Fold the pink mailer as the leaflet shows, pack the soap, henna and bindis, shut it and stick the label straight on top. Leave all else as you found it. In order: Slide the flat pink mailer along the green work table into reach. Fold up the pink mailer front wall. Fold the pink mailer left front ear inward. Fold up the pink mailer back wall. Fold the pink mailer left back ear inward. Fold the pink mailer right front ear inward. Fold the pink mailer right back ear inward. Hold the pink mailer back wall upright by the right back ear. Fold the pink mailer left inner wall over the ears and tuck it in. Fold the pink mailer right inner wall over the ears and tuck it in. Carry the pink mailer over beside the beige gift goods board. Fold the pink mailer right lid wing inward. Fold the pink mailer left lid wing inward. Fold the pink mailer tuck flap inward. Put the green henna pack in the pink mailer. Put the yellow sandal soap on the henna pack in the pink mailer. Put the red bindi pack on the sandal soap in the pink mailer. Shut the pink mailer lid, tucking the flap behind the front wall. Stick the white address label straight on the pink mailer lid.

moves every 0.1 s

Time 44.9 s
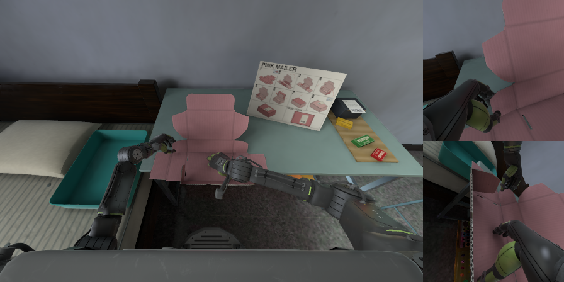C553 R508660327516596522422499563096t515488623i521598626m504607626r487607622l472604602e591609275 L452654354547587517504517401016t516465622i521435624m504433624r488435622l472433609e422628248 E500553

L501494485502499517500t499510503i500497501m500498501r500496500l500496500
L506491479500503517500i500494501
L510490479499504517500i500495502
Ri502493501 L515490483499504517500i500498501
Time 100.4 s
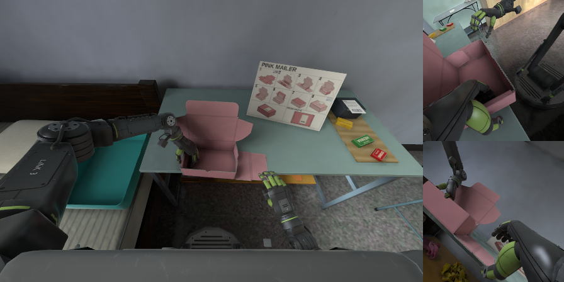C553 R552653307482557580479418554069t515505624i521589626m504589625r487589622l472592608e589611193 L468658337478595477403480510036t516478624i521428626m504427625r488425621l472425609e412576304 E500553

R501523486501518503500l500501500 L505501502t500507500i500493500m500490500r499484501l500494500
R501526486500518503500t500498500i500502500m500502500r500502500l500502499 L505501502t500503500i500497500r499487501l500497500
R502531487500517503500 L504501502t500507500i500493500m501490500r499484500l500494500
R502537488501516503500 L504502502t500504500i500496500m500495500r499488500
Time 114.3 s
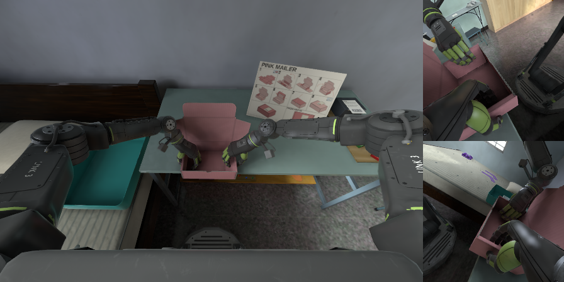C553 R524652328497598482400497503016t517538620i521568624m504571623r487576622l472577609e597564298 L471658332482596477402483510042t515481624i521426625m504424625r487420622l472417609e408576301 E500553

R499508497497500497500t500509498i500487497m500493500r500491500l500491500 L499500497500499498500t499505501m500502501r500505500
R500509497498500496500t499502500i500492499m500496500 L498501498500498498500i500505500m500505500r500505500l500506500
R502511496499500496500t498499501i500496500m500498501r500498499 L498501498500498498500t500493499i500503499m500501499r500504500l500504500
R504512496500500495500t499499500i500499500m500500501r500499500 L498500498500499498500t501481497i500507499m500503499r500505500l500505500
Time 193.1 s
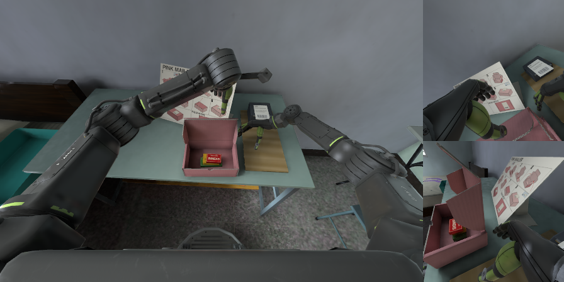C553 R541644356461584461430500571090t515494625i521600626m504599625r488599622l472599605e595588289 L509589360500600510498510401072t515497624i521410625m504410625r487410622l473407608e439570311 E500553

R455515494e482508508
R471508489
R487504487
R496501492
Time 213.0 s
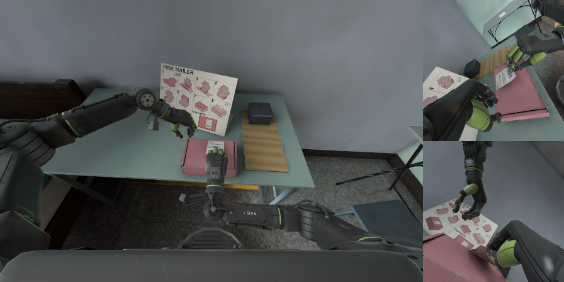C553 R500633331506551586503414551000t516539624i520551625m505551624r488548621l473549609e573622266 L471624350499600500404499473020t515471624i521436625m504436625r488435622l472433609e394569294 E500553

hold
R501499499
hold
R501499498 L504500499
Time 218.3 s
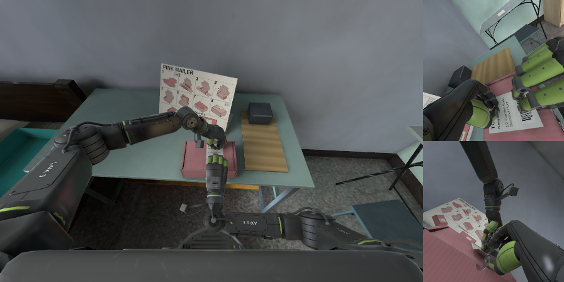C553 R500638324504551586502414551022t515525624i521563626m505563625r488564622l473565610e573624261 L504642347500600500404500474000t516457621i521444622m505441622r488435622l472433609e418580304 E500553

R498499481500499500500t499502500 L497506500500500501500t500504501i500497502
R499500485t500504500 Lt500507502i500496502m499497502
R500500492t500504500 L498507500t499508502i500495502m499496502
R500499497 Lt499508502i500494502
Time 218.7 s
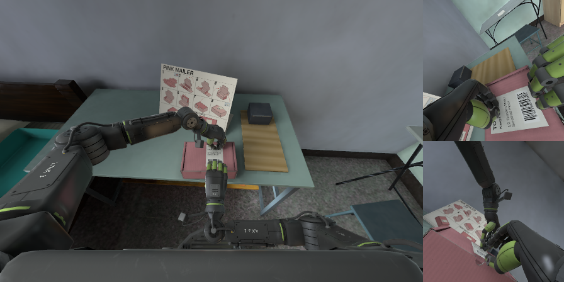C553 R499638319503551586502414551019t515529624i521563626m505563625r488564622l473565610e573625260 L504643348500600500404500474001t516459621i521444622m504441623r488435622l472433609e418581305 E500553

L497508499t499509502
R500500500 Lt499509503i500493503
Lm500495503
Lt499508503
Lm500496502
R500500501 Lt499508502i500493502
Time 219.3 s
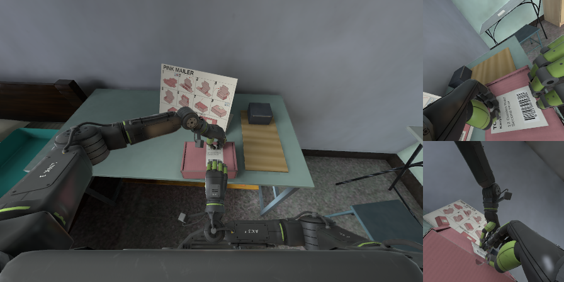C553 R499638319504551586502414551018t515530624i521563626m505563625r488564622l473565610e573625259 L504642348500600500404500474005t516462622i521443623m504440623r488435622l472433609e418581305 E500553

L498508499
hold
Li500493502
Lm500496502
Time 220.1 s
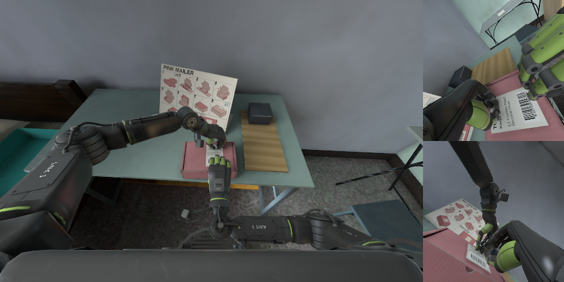C553 R502632321501557582500418557018t515530624i521563626m505563625r488564622l473565610e578623261 L504642348500600500404500474008t515463622i521442623m504440624r488435622l472433609e418581305 E500553

R504496528e503492516
R501503531e500493516
R500511526e498496511
R501520516
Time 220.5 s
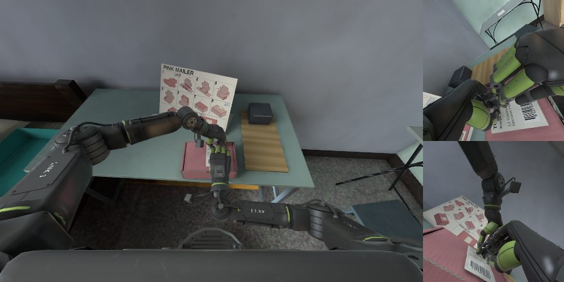C553 R502635332501558582500418558018t515530624i521563626m505563625r488564622l473566610e578620266 L504642347500600500404500474009t515464622i521442623m504440624r488435622l472433609e418580304 E500553

R501520507
R500510502
R500502500
hold
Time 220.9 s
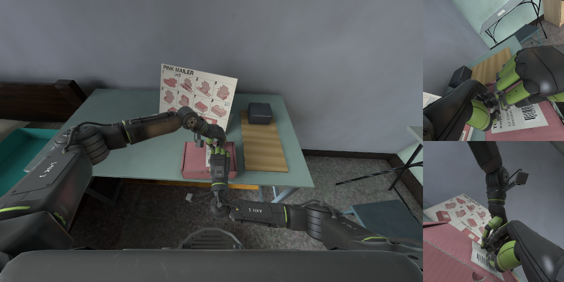C553 R502639334501558582500418558016t515532624i521563626m505563625r488564622l473566610e577621266 L504642348500600500404500474009t515464622i521442623m504439624r488435622l472433609e418580305 E500553

Rt501498501
Rt501497501
R500501500
R500502500t501496501
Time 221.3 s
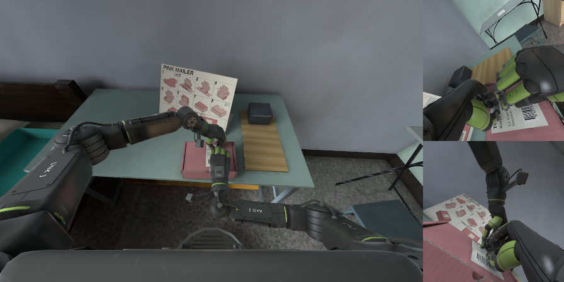C553 R502640334501558582500418558015t515533624i521563626m505563625r488564622l473566610e577621266 L504642348500600500404500474009t515465622i521442623m504439624r488435622l472433609e418580305 E500553

hold
R500502497t501494502
R500502492
R500502487t500492502
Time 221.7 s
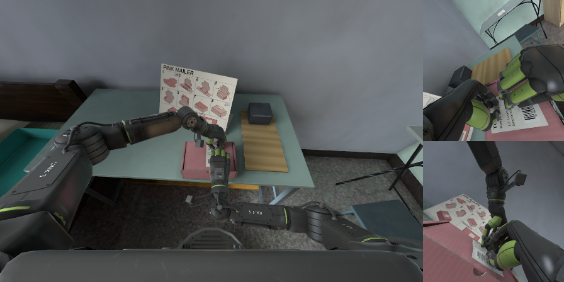C553 R502640331501557582500418557014t516534624i521563626m505563625r488564622l473566610e577621265 L504642348500600500404500474009t515465622i521442623m504439624r488435622l472433609e418580305 E500553

R500501486
R500501486t499491502
R500501486t499491502
R500502486t499491501
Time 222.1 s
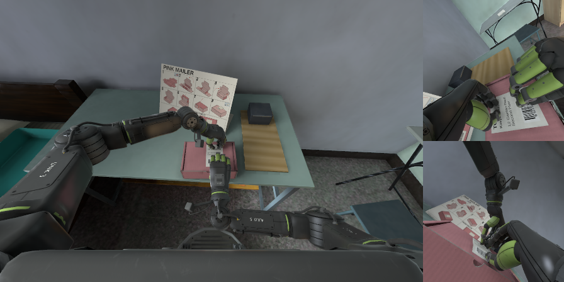C553 R502640326501557582500418557016t515532625i521563626m505563625r488564622l473566610e578623262 L504642348500600500404500474009t515465622i521442623m504439624r488435622l472433609e418580305 E500553

R500502486t499491501
R500501488t499491501
Rt499491501
Rt499493501
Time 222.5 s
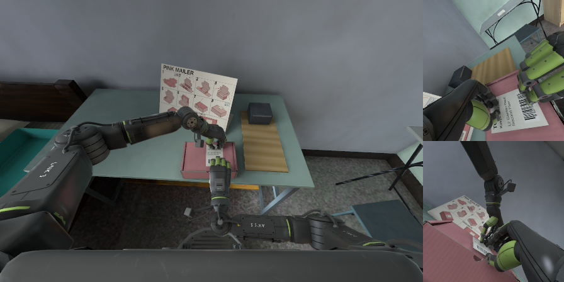C553 R502640322501558582500418558017t515530624i521563626m505563625r488564622l473566610e578623260 L504642348500600500404500474009t515465622i521442623m504439624r488435622l472433609e418580305 E500553

hold
hold
R501494499 L498500498
R501487499 L498493499
R500482499t500496500 L499486499t500503501
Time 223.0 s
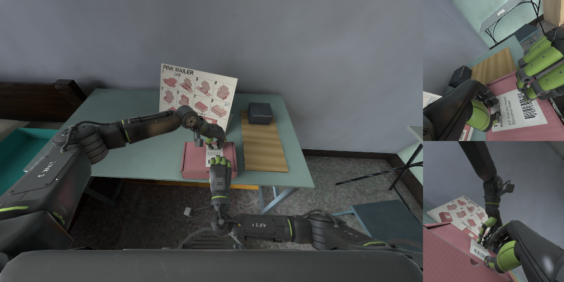C553 R502637322501558581500419558023t514524625i521563626m505563625r488564622l473566610e578623259 L503641347499600500404499474017t515469624i521437625m504436625r488435622l472433609e417580304 E500553

R500482499t501504499 L500482498t500502501m500499500
R500488498t501506499 L500488498i500499500
L500495499
hold
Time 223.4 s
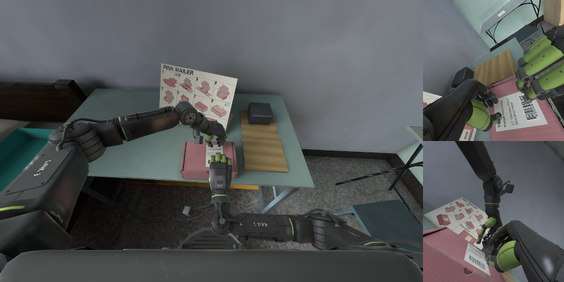C553 R502633322501558582500418558018t515529624i521563626m505563625r488564622l473566610e579623260 L503637347499600500404499474020t515470624i521436625m504436625r488435622l472433609e416578304 E500553

R500499500
hold
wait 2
R500498498
hold
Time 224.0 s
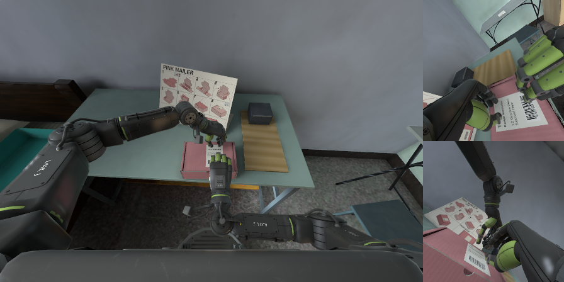C553 R502633322501558582500418558018t515530624i521563626m505563625r488564622l473566610e579623260 L503637347499600500404499474020t515470624i521436625m504436625r488435622l472433609e416578304 E500553

hold
R500500499
hold
R508497498t500498500i500503500m499503500r500503500l500503500e509496503
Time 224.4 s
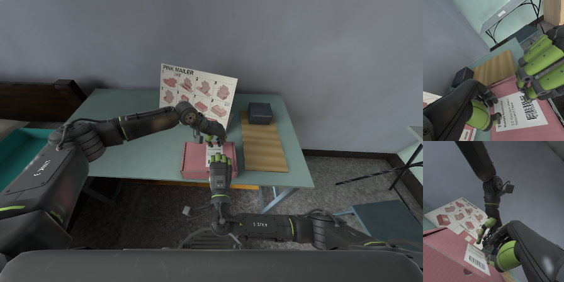C553 R502633321501558582500418558018t515530624i521563626m505563625r488564622l473566610e579623260 L503637347499600500404499474020t515470624i521436625m504436625r488435622l472433609e416578304 E500553

R523492495
R535490494t500496500i500505500m500504500r500504500l500505500 L499498489501501500500
R539489493m500503500 L497497472504503501500
R538489493t500495500i500505500m500504500r500504500l500505500e537480493 L494497459506504501500
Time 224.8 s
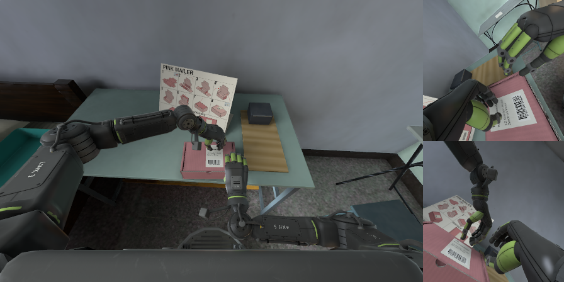C553 R517629319501558582500418558027t515526624i521568626m504568625r488568622l473571610e591618257 L502636339498600504403499476020t515470624i521436625m504436625r488435622l472433609e413578303 E500553

R537489493i500503500e536478493 L493497455506505501500
R537489493500500499500t500495500i500505500m500505500r500505500l500504500e535476491 L495501465504504500500
R537489494i500503500e535474489 L497509483
R529491496e526478491 L499514496
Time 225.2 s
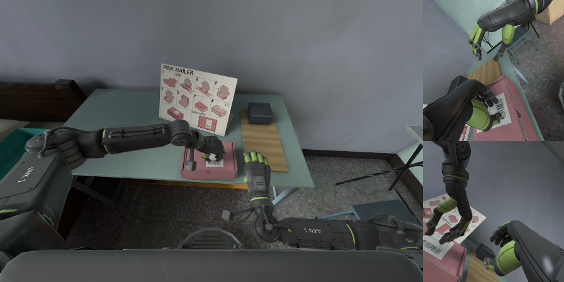C553 R531625317501558581500419558036t515521624i521573626m504573625r488573622l473575610e607607254 L501638329499600509402500480020t515470624i521436625m504436625r488435622l472433609e406579300 E500553

R514496498 L500515500
L500511499
L499505499
hold
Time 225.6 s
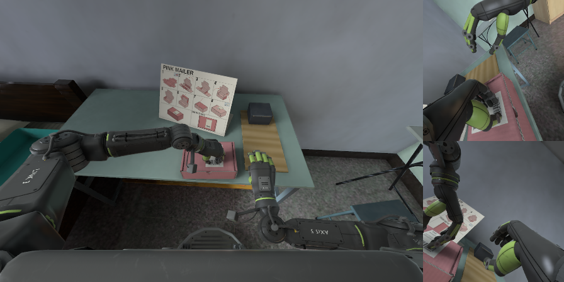C553 R535624316501558581500419558037t515521624i521573626m504574625r488574622l473575610e610605252 L501642329499600509402500480020t515470624i521436625m504436625r488435622l472433609e407581299 E500553

L499501499
hold
Li500500501
L499502499
hold
L498503499
L498503499500500501500i501499500
Li501498500
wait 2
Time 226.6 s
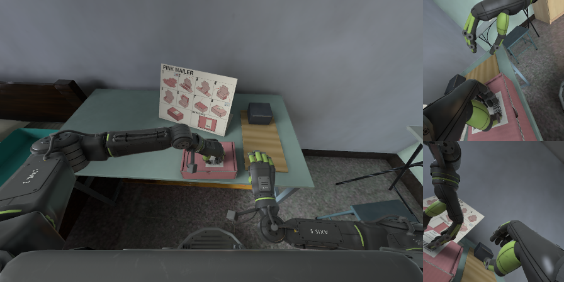C553 R535624317501558581500419558037t515521624i521573626m504574625r488574622l473575610e610605252 L501642329499600509402501481020t515470624i521436625m504436625r488435622l472433609e407581299 E500553

L490485498t500502500i500497501m500499500r500498500l501499500
L478473496t500506500i500493501m500496500r500496500l501496500
L466471495t500505500i500496500
R499498498 L457479492t500505500i500496499m500495500r500495500l500495500
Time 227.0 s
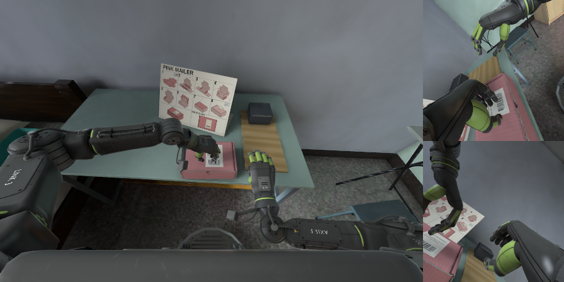C553 R534624316501558581500419558037t515521624i521573626m504574625r488574622l473575610e609605252 L492634327498600509402500480028t515475624i521431626m504433625r488432622l473430609e399576295 E500553

L454483492t500503500m500496500l500496500
L453484493t500505500i500496500m500495500r500495500l500495500
L453485494i500496500m500496500r500496500l500496500
L457487494m500497500
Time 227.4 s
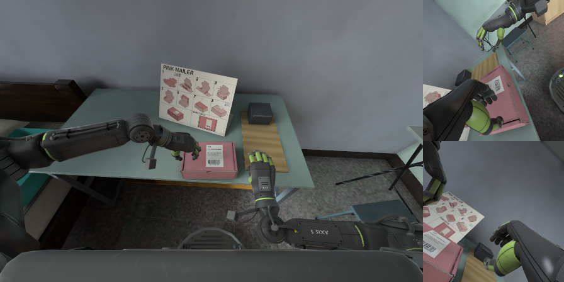C553 R535624316501558581500419558037t515521624i521573626m504574625r488574622l473575610e610605252 L472628325498600509402500481038t515479624i521427625m504427625r488426622l473425609e383570283 E500553

L474492495
L491497497
hold
hold
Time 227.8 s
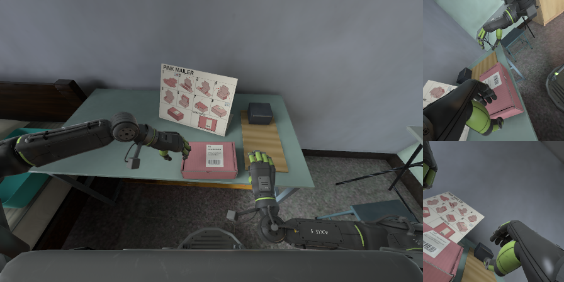C553 R535624316501558581500419558037t515521624i521573626m504574625r488574622l473575610e610605252 L465626324498600509402500481040t515480624i521426625m504426625r487425622l473424609e379568278 E500553

hold
L500499499
hold
hold
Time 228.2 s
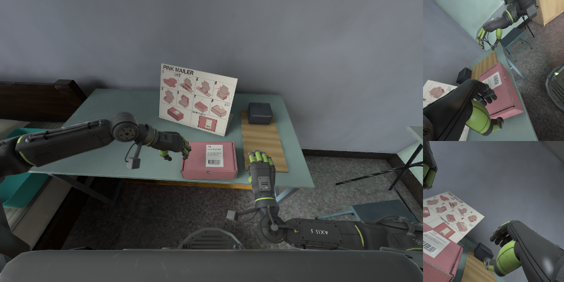C553 R535624316501558581500419558037t515521624i521573626m504574625r488574622l473575610e610605252 L465626324498600509402500481040t515480624i521426625m504426625r487425622l473424609e379568278 E500553

hold
hold
hold
hold
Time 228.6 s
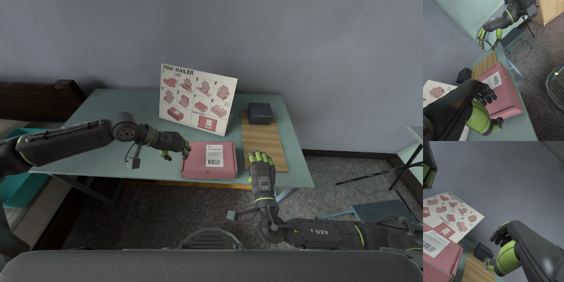C553 R535624316501558581500419558037t515521624i521573626m504574625r488574622l473575610e610605252 L465626324498600509402500481040t515480624i521426625m504426625r487425622l473424609e379568278 E500553

done
